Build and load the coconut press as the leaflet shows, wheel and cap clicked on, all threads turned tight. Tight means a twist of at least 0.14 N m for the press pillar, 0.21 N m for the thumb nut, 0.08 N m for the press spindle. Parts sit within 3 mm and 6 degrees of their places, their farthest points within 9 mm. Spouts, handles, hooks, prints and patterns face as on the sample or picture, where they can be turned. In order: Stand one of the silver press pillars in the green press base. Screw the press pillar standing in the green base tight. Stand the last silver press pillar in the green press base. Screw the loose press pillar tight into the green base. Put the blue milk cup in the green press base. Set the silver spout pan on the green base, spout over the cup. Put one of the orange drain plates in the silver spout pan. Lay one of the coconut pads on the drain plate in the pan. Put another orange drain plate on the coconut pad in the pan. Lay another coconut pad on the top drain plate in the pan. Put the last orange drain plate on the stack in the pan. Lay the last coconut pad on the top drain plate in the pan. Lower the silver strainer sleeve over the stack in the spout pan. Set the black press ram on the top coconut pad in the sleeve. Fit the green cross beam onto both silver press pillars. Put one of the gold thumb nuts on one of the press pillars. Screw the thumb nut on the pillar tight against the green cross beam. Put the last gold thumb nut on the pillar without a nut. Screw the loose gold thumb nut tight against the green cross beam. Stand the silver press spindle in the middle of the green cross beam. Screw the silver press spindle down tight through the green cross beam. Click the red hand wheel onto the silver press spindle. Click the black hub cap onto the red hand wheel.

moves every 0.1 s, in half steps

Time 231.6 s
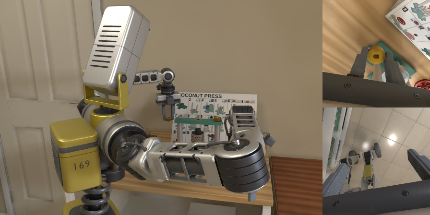C518 R552631459500600500538500407110e536575388 L505635625500600501595500530030e434585612

L537430431500434500500
L537430431499434502500
L537430431498436499500
L534442438498442499500e535466489
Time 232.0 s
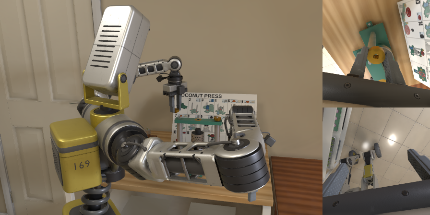C518 R552631459500600500538500407110e536575388 L513620610500600501570500571030e442578610

L526462450500450500500
L517496472500470500500
L507522490
L500522500
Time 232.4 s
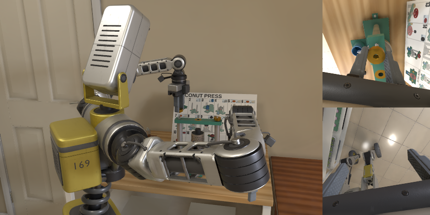C518 R552631459500600500538500407110e536575388 L516620605499600500556500583030e446576609

L499508502
hold
L500500500
hold
L499506502
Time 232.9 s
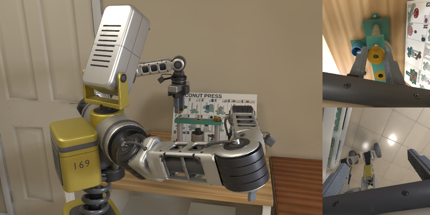C518 R552631459500600500538500407110e536575388 L516620605499600500556500583030e446576610

L499510502498500499500
L499514502
L500514500
L500516500
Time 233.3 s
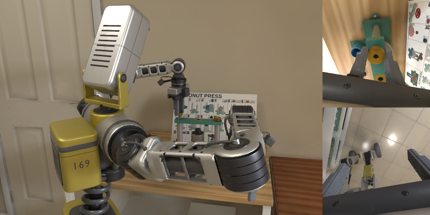C518 R552631459500600500538500407110e536575388 L516623605500600500556500583030e445577610

L500516500
L500516500
L500514500
hold
